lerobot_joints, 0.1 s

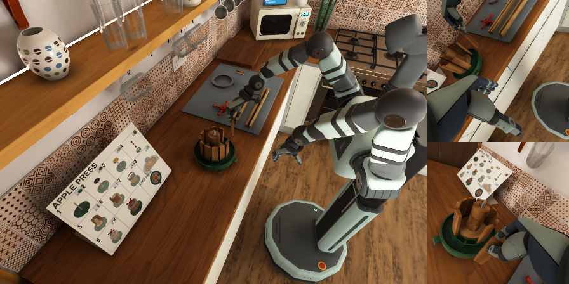R joints 144 -5 -13 105 -36 -1 6, 559 -132 169, -3 34 -94, 98 17 3, 1, tips 13 29 104, 14 47 106, 5 38 53, -9 36 47. L joints 168 3 29 139 1 -16 1, 303 54 161, -40 5 -92, -80 47 37, 81, tips 13 10 103, 18 -89 104, 3 -89 105, -11 -90 102. Torso joints 784. Base. Camera 496 689 941, 12 -65 -75, -98 -18 -1
{"right_j1.pos": 144.0, "right_j2.pos": -5.0, "right_j3.pos": -13.1, "right_j4.pos": 105.1, "right_j5.pos": -36.0, "right_j6.pos": -0.7, "right_j7.pos": 5.9, "right_grip.pos": 1, "right_thumb_x.pos": 12.6, "right_thumb_y.pos": 28.5, "right_thumb_z.pos": 104.0, "right_index_x.pos": 14.0, "right_index_y.pos": 46.5, "right_index_z.pos": 105.6, "right_middle_x.pos": 5.2, "right_middle_y.pos": 37.7, "right_middle_z.pos": 52.9, "right_ring_x.pos": -8.8, "right_ring_y.pos": 35.8, "right_ring_z.pos": 47.3, "left_j1.pos": 168.0, "left_j2.pos": 3.3, "left_j3.pos": 29.0, "left_j4.pos": 139.4, "left_j5.pos": 0.8, "left_j6.pos": -16.5, "left_j7.pos": 0.5, "left_grip.pos": 100, "left_thumb_x.pos": 12.6, "left_thumb_y.pos": 10.3, "left_thumb_z.pos": 103.3, "left_index_x.pos": 17.7, "left_index_y.pos": -89.0, "left_index_z.pos": 104.3, "left_middle_x.pos": 3.4, "left_middle_y.pos": -89.5, "left_middle_z.pos": 105.3, "left_ring_x.pos": -10.6, "left_ring_y.pos": -90.1, "left_ring_z.pos": 102.1, "t1.pos": 784.2, "forward.pos": 0.0, "left.pos": 0.0, "turn_left.pos": 0.0}

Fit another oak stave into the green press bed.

{"right_j1.pos": 143.9, "right_j2.pos": -9.9, "right_j3.pos": -7.9, "right_j4.pos": 103.5, "right_j5.pos": -33.1, "right_j6.pos": 0.8, "right_j7.pos": 10.8, "right_grip.pos": 0, "right_thumb_x.pos": 13.7, "right_thumb_y.pos": 36.2, "right_thumb_z.pos": 101.4, "right_index_x.pos": 15.3, "right_index_y.pos": 38.6, "right_index_z.pos": 102.5, "right_middle_x.pos": 5.2, "right_middle_y.pos": 37.8, "right_middle_z.pos": 52.9, "right_ring_x.pos": -8.8, "right_ring_y.pos": 35.9, "right_ring_z.pos": 47.2, "left_j1.pos": 168.0, "left_j2.pos": 3.4, "left_j3.pos": 29.0, "left_j4.pos": 139.5, "left_j5.pos": 0.8, "left_j6.pos": -16.4, "left_j7.pos": 0.5, "left_grip.pos": 100, "left_thumb_x.pos": 12.6, "left_thumb_y.pos": 10.3, "left_thumb_z.pos": 103.3, "left_index_x.pos": 17.8, "left_index_y.pos": -89.0, "left_index_z.pos": 104.3, "left_middle_x.pos": 3.4, "left_middle_y.pos": -89.5, "left_middle_z.pos": 105.3, "left_ring_x.pos": -10.6, "left_ring_y.pos": -90.1, "left_ring_z.pos": 102.1, "t1.pos": 784.2, "forward.pos": -0.1, "left.pos": -0.1, "turn_left.pos": 0.0}
